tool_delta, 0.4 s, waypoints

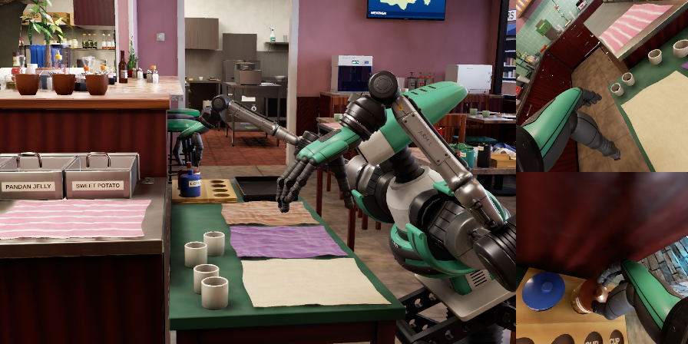R -221 324 1916, 0 100 -1, -97 0 22, 36, tips 15 22 125, 24 72 125, 7 72 125, -10 40 65, -22 40 58. L 105 237 998, -1 100 0, 99 1 13, 96, tips 15 12 123, 21 -106 124, 4 -106 125, -13 -107 122, -28 -104 102. Base. Camera 432, 0 18 98, 100 -2 0

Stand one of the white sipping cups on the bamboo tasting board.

R499498471500500500501t500499500i500500500m500500500r500500500l501500501 L500500500 B500500500
